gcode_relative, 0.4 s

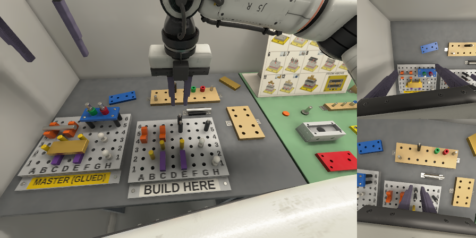R 440 -81 968, 13 -2 -99, -17 -99 0, 27. L 570 234 1087, 0 0 -100, 0 -100 0, 128. Base. Head -12 51. Camera 144 -16 1254, 61 -13 -78, -21 -98 0

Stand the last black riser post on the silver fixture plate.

T1 G91 G1 X83.5 Y-8.5 Z11.1 A0.6 B3.2 C-6.2 S26.8
